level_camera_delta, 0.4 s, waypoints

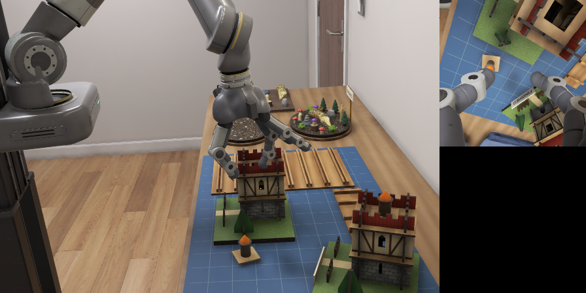R 26 430 963, 8 100 2, 91 -8 41, 47, tips 0 -36 176, 30 123 159, 0 34 178, -30 125 157. Base. Camera 624, -3 37 93, 100 8 0

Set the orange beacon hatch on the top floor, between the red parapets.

R487542446501555501501t500500500i500503497m500501500r500500501 B500500500
